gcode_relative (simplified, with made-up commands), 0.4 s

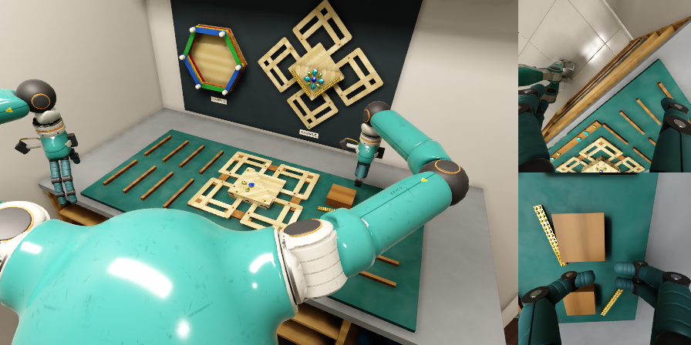R 553 -468 886, 3 -1 -100, 93 -38 3, 24, tips 0 -21 130, 12 20 131, -12 20 130. L 392 338 981, 1 0 -100, 94 33 1, 126, tips 0 88 138, 12 -86 139, -12 -87 139. Base. Camera -246 -155 1507, 80 1 -60, 3 -100 2

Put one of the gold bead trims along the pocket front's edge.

T1 G91 G1 X-4.5 Y-89.6 Z-8.2 A-0.1 B0.7 C-24.5 S24.0
